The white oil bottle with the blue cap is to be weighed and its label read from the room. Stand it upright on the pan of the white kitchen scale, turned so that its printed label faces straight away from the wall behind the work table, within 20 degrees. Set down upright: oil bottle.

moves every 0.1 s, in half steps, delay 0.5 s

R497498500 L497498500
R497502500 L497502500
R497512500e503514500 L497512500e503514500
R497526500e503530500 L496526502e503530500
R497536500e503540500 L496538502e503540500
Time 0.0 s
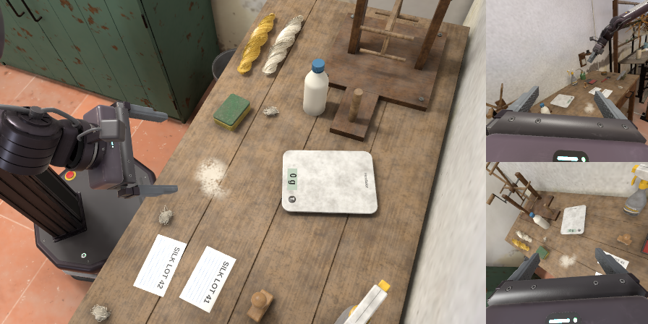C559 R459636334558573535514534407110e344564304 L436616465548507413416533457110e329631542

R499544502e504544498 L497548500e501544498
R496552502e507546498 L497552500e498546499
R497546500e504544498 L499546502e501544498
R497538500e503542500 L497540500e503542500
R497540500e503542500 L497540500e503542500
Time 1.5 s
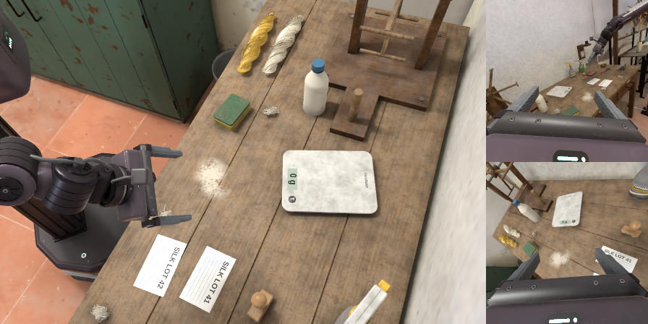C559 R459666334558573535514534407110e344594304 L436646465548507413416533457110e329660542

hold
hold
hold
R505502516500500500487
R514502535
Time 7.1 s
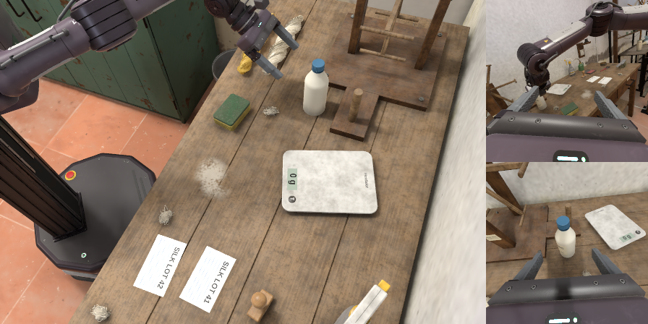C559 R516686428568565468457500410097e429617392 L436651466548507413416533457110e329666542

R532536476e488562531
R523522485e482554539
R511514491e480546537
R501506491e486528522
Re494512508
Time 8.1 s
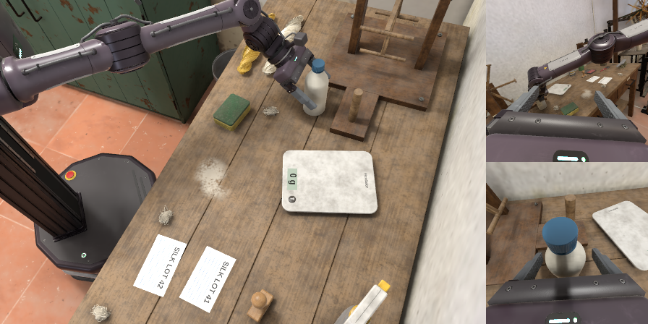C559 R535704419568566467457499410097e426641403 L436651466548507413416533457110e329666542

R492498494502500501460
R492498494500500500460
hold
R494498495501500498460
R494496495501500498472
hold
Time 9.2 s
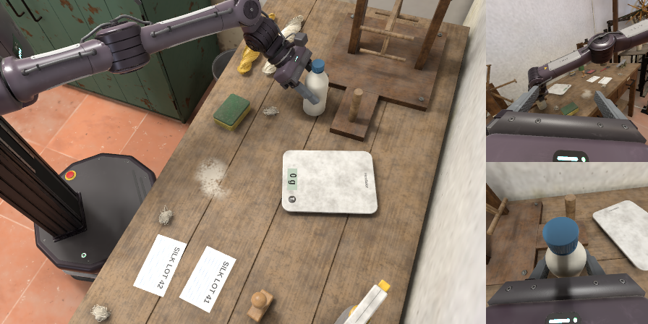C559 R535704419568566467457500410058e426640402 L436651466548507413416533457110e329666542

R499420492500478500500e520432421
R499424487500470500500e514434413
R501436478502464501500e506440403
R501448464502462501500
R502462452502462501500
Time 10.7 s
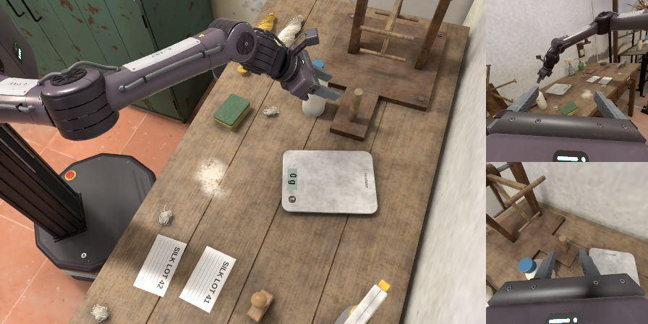C559 R538678397574565517523500403048e426617340 L436651465548507413416533457110e329666542

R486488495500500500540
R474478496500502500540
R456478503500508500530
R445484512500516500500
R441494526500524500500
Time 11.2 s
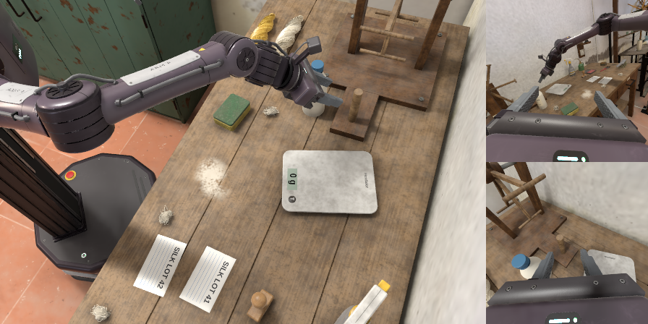C559 R538678396573565519525500403052e426617340 L436651466548507413416533457110e329666542

R442506539500530500500
R448512548500532500500
R454516553500532500500
R462516556500532500500e531496597
R469516559499532502500
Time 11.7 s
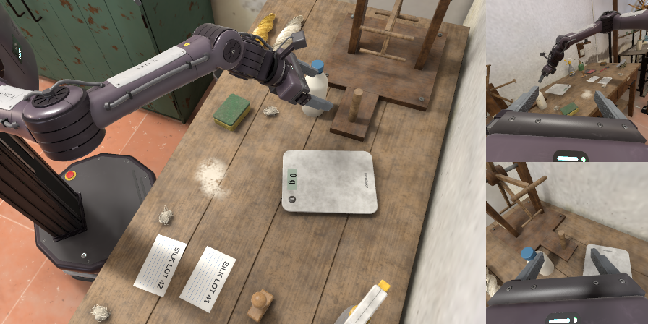C559 R528674397575565512517500401096e424614336 L436651465548507413416533457110e329666542

R478516561499534502500
R485516561500534500500
R492514556500528500500
R496514546500524500500
R498510533501518498500
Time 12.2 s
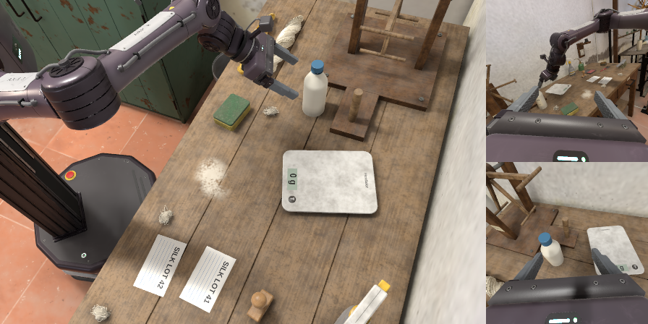C559 R515678412575565490487500401096e431613357 L436651466548507413416533457110e329666542

R500504520501512498500
R500500507
R498500499
hold
hold
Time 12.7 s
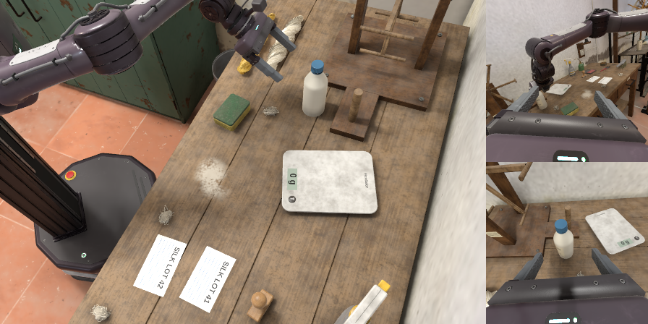C559 R513683428569565469459500409096e431619386 L436651466548507413416533457110e329666542

hold
hold
R498496499
hold
hold
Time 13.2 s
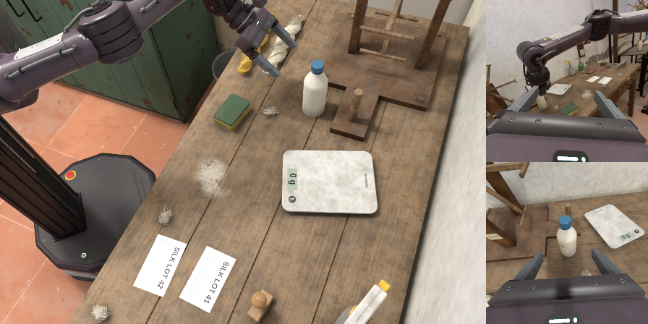C559 R513684429568565468457500410096e431620389 L436651466548507413416533457110e329666542

hold
R509510491
R522524484
R539540474502500501500
R551552470
R554554467
R550550469500500500500
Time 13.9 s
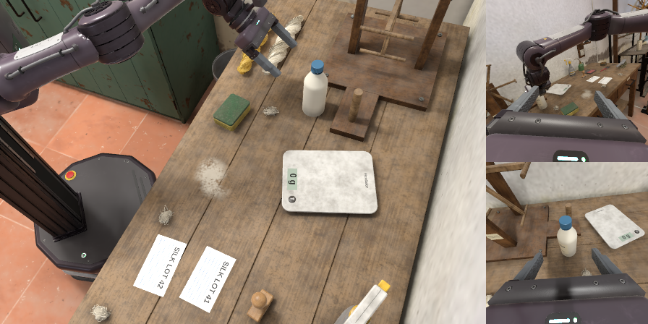C559 R515685428568565468457500410096e431620389 L436651466548507413416533457110e329666542

R540542475
R533534482
R522522486
R513514489
R503506492
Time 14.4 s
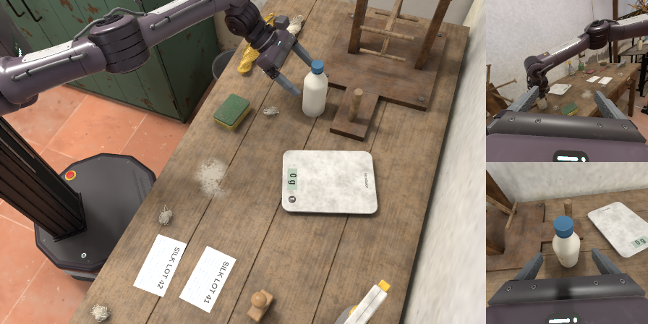C559 R529699421567566467457500410096e431630392 L436651466548507413416533457110e329666542

hold
hold
hold
hold
R495498496500500500460
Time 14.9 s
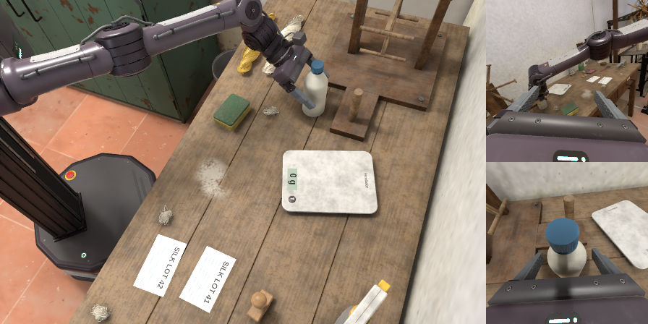C559 R534704419568566468457500410096e428639399 L436651466548507413416533457110e329666542

R495498496500500500460
R494498495500500500460
hold
hold
R494498495500500500460
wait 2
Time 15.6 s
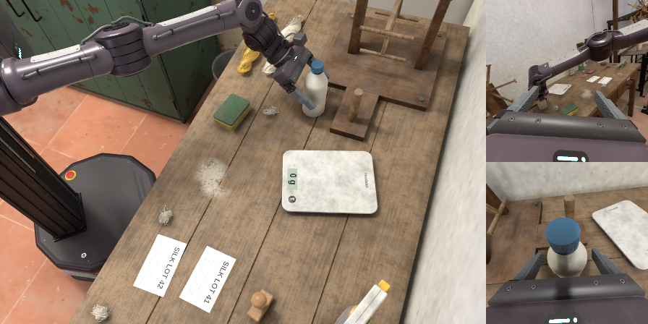C559 R534704419568566468457500410096e428639399 L436651466548507413416533457110e329666542

hold
hold
R494490495
R494476495500498500490
R496452495501496498500
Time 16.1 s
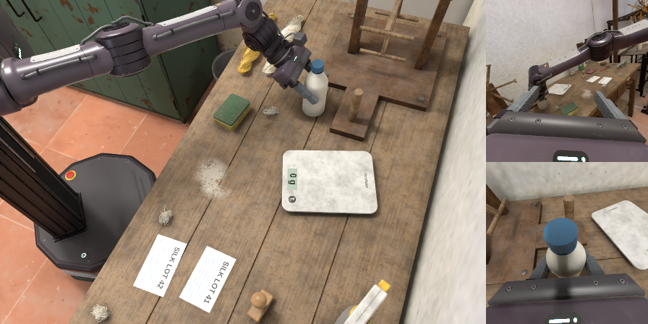C559 R534704419568566467457500410057e428639399 L436651466548507413416533457110e329666542

R496432495501490498500
R498422493500480500500
R498424489502472501500
R500432483502468501500e504438419
R503444472500466500500
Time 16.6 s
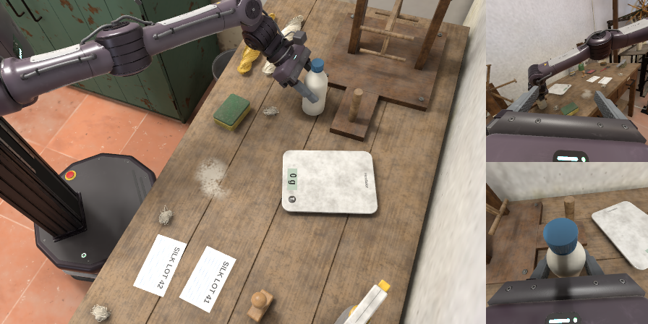C559 R534701419568566468458499409057e430634395 L436651466548507413416533457110e329666542

R504456464500464500500
R504470454500464500500
R504482446500466500500
R504492444500466500500
R504500444500464500500e483520421
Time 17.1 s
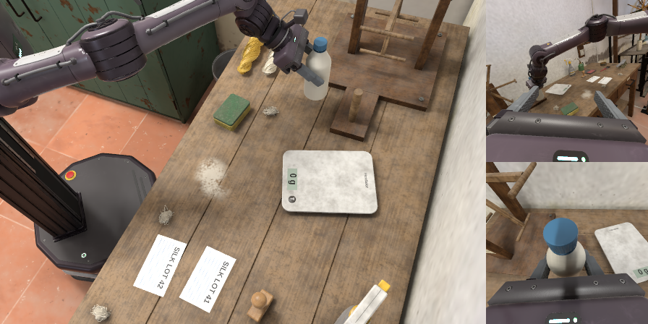C559 R535680416574566487483500401057e432616372 L436651466548507413416533457110e329666542

R503504445500464500500e483530428
R504508444500466500500e483520445
R504508446501466498500
R502512447501464498500
R500516446500464500500
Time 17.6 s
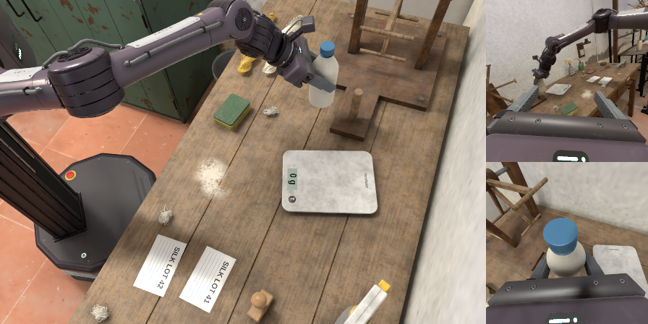C559 R537677403574566510514500401057e428614346 L436651466548507413416533457110e329666542

R502516447500466500500e498530486
R500520448500466500500
R500524446500466500500
R501526444500468500500
R500530446498474499500
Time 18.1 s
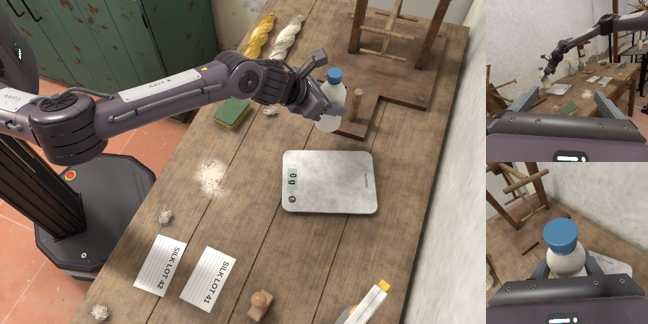C559 R539681386565566537549500413057e423619333 L436651465548507413416533457110e329666542

R499534450498482499500
R497532463500490500500
R497526480
R496516495
hold
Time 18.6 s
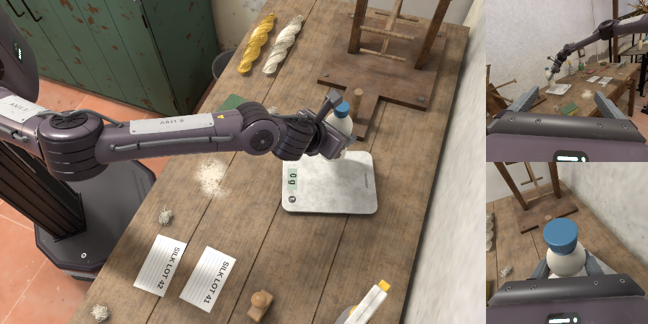C559 R540688372552566554571500430057e425627334 L436651465548507413416533457110e329666542

hold
hold
hold
hold
hold
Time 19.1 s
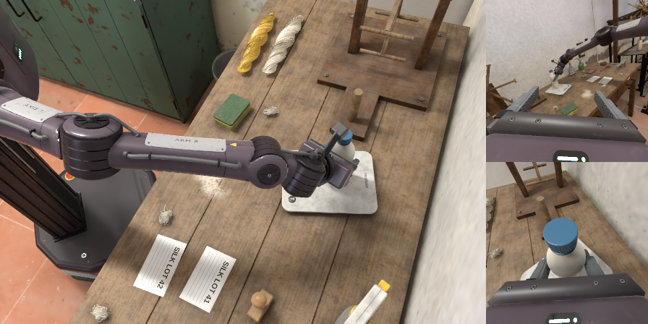C559 R541696365548566557576500435057e427632337 L436651465548507413416533457110e329666542

R495494504
hold
hold
hold
R494496501
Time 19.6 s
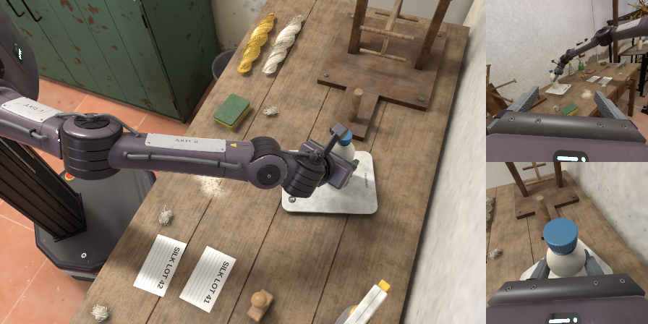C559 R541695365549566557576500435057e427632337 L436651465548507413416533457110e329666542

R496500502
R496504502
R495506504
R494506501
R494506501
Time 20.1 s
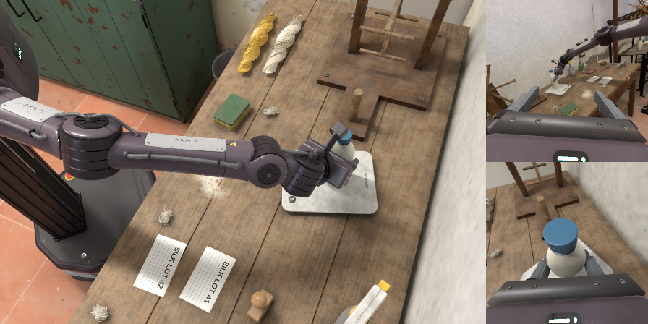C559 R540695366549566557576500435057e427632337 L436651465548507413416533457110e329666542

R494506501
R496506502
R497504500
R494502501
R494502501
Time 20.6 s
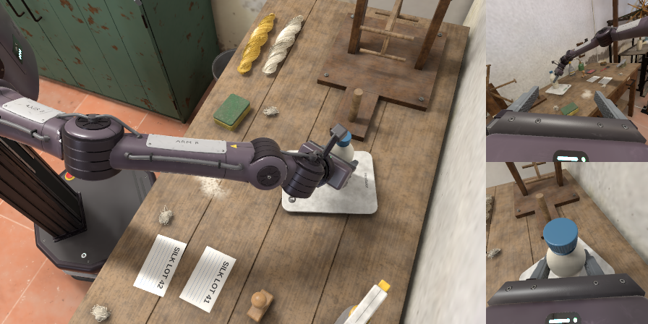C559 R540698366549566557576500435057e427634337 L436651465548507413416533457110e329666542

R494502501500498500500
R496496502
hold
hold
hold
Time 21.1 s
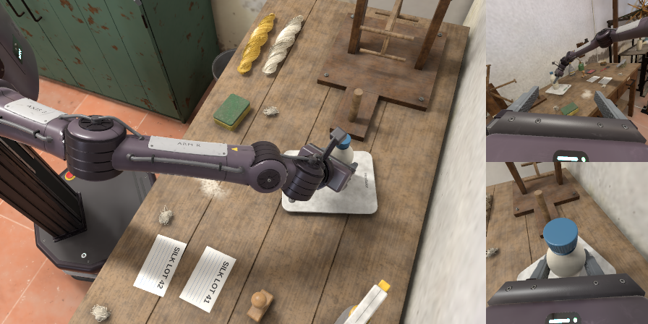C559 R540699366549566557576500435057e427635337 L436651465548507413416533457110e329666542

R494496501500502500500
hold
R496498499500500500540
hold
hold
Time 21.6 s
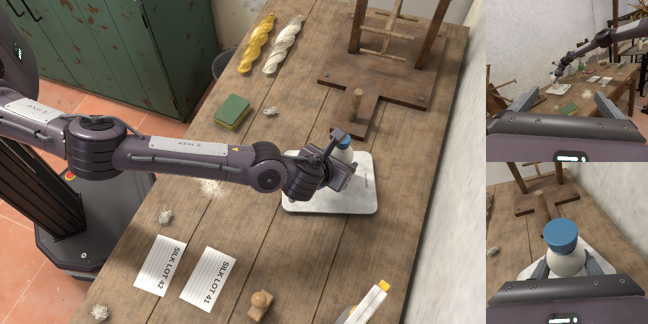C559 R540699366548566557576500436057e427635338 L436651465548507413416533457110e329666542

R496498502
hold
hold
hold
hold
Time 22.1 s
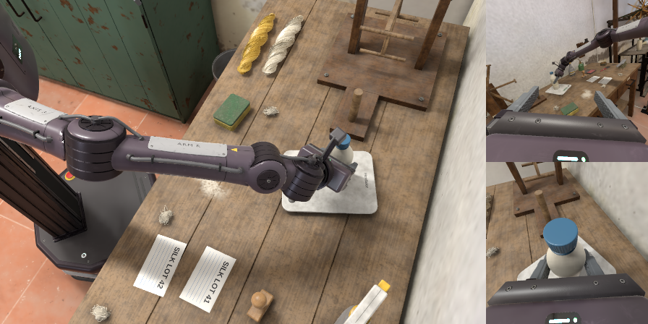C559 R540699366549566557576500435065e427635338 L436651465548507413416533457110e329666542

R492490497
R485482489
R476466478
R468452469
R464436464
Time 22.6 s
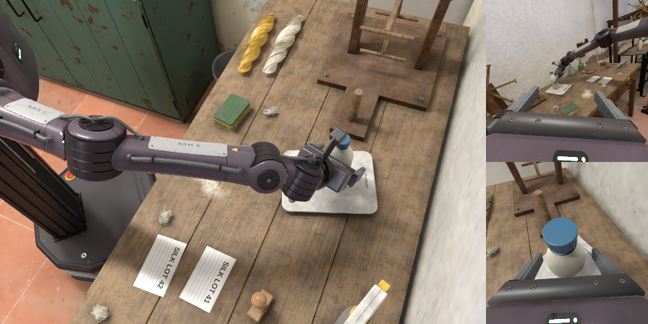C559 R540700366549566557576500435097e427635338 L436651465548507413416533457110e329666542

R463426463
R466418465
R470414470e480474483
R475416477e489482492
R480426483
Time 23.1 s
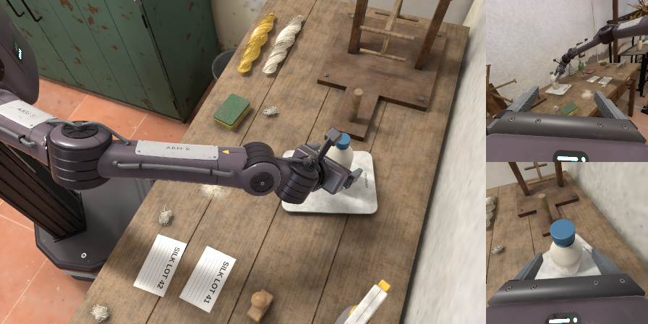C559 R536691360549566557576500435097e421627327 L436651465548507413416533457110e329666542

R487438491
R489456495
R494474498
R497488500
hold
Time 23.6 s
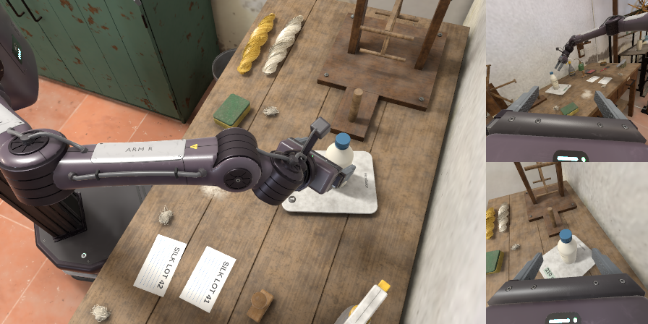C559 R528668351549566557576500435097e414619320 L436651465548507413416533457110e329665542

R496498502
hold
hold
hold
hold
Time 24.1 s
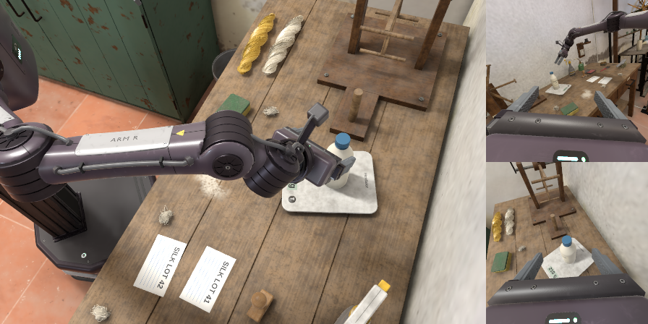C559 R527662350549566557576500435097e414616321 L436651465548507413416533457110e329665542

hold
hold
hold
hold
hold
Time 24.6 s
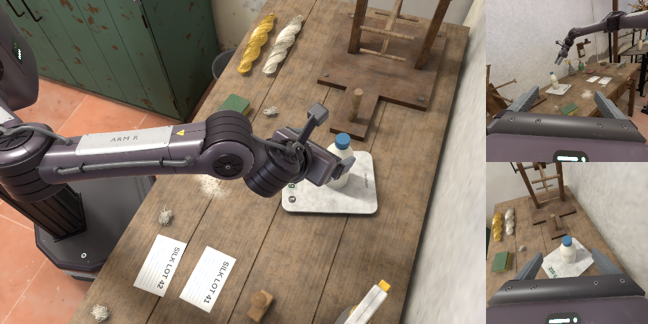C559 R527662350549566557576500435097e414616321 L436651465548507413416533457110e329665542

hold
hold
hold
hold
hold
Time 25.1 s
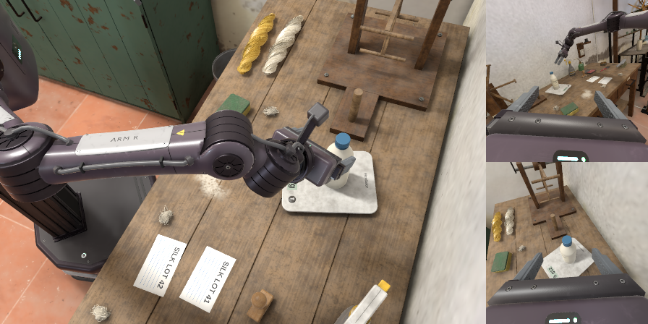C559 R527662350549566557576500435097e414616321 L436651465548507413416533457110e329665542

done
